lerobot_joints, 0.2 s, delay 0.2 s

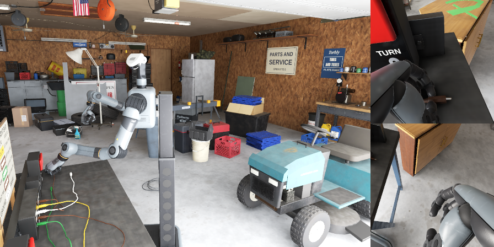R joints 16 57 -7 126 67 -100 49, 470 -256 1126, -41 21 -89, 91 -1 -42, 11, tips 17 27 107, 26 65 109, 6 44 75, -13 40 67. L joints 16 13 -32 80 -5 -57 89, 628 108 878, 17 -42 -89, -78 -61 14, 0, tips 17 -34 107, 25 -56 108, 6 -44 69, -13 -40 61. Torso joints 803. Base. Camera -85 1728 1597, -9 -97 -24, -100 9 1
{"right_j1.pos": 15.7, "right_j2.pos": 56.6, "right_j3.pos": -7.3, "right_j4.pos": 126.3, "right_j5.pos": 67.1, "right_j6.pos": -100.1, "right_j7.pos": 49.0, "right_grip.pos": 11, "right_thumb_x.pos": 16.9, "right_thumb_y.pos": 27.4, "right_thumb_z.pos": 107.3, "right_index_x.pos": 25.6, "right_index_y.pos": 65.3, "right_index_z.pos": 109.4, "right_middle_x.pos": 5.6, "right_middle_y.pos": 43.9, "right_middle_z.pos": 74.7, "right_ring_x.pos": -13.1, "right_ring_y.pos": 40.5, "right_ring_z.pos": 66.5, "left_j1.pos": 16.3, "left_j2.pos": 12.7, "left_j3.pos": -31.6, "left_j4.pos": 79.8, "left_j5.pos": -5.2, "left_j6.pos": -57.2, "left_j7.pos": 88.9, "left_grip.pos": 0, "left_thumb_x.pos": 16.9, "left_thumb_y.pos": -33.7, "left_thumb_z.pos": 106.5, "left_index_x.pos": 24.8, "left_index_y.pos": -55.8, "left_index_z.pos": 107.9, "left_middle_x.pos": 5.6, "left_middle_y.pos": -43.6, "left_middle_z.pos": 68.7, "left_ring_x.pos": -13.2, "left_ring_y.pos": -40.5, "left_ring_z.pos": 61.1, "t1.pos": 802.9, "forward.pos": 0.0, "left.pos": 0.0, "turn_left.pos": 0.0}

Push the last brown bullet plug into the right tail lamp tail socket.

{"right_j1.pos": 15.6, "right_j2.pos": 56.6, "right_j3.pos": -7.2, "right_j4.pos": 126.5, "right_j5.pos": 67.1, "right_j6.pos": -100.1, "right_j7.pos": 49.0, "right_grip.pos": 11, "right_thumb_x.pos": 16.3, "right_thumb_y.pos": 27.4, "right_thumb_z.pos": 107.3, "right_index_x.pos": 25.6, "right_index_y.pos": 65.3, "right_index_z.pos": 109.4, "right_middle_x.pos": 5.6, "right_middle_y.pos": 44.1, "right_middle_z.pos": 74.6, "right_ring_x.pos": -13.2, "right_ring_y.pos": 40.5, "right_ring_z.pos": 66.4, "left_j1.pos": 14.9, "left_j2.pos": 12.5, "left_j3.pos": -30.5, "left_j4.pos": 84.5, "left_j5.pos": -6.2, "left_j6.pos": -61.0, "left_j7.pos": 89.7, "left_grip.pos": 1, "left_thumb_x.pos": 18.5, "left_thumb_y.pos": -40.2, "left_thumb_z.pos": 104.1, "left_index_x.pos": 24.7, "left_index_y.pos": -49.7, "left_index_z.pos": 105.0, "left_middle_x.pos": 5.6, "left_middle_y.pos": -43.6, "left_middle_z.pos": 64.9, "left_ring_x.pos": -13.3, "left_ring_y.pos": -41.5, "left_ring_z.pos": 57.6, "t1.pos": 802.9, "forward.pos": 0.0, "left.pos": 0.0, "turn_left.pos": 0.0}
